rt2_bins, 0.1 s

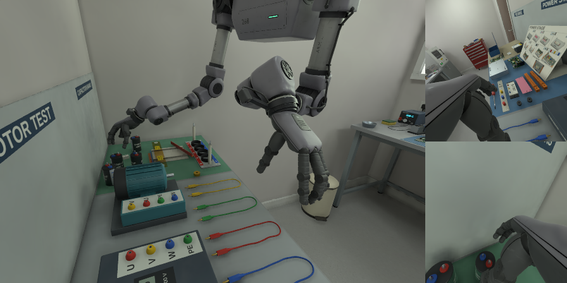R 518 -380 134, 41 18 -90, 44 -90 2, 68, tips 15 5 125, 24 88 126, 5 88 125, -11 40 66, -27 38 60. L 356 349 275, 20 0 -98, -9 -100 -1, 96, tips 15 12 123, 26 -105 124, 5 -106 125, -16 -106 122, -40 -102 103. Base. Camera 671 532 499, -56 -74 -39, -80 60 2

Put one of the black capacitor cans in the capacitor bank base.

0 129 128 123 128 127 127 76 128 128 128 128 128 128 128 128 128 128 128 128 128 128 128 128 128 128 128 128 128 0 128 128 128 128 128 128 128 128 128 128 128 128 128 128 128 128 128 128
